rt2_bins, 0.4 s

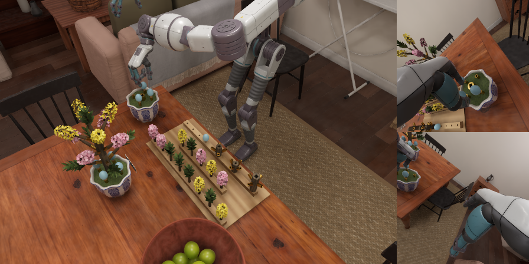R 469 -506 1114, 0 0 -100, 100 0 0, 119, tips 21 -14 152, 30 130 154, 6 130 155. L 662 -106 974, -5 25 -97, -98 -18 0, 25, tips 21 -27 153, 22 -90 155, 9 -54 93. Base. Camera 1184 900 1866, -42 -50 -76, -75 66 -1

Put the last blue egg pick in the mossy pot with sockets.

0 128 128 128 128 128 128 0 128 128 128 128 128 128 128 128 128 117 199 131 128 128 129 202 128 128 128 128 128 128 128 128 128 128 128 128
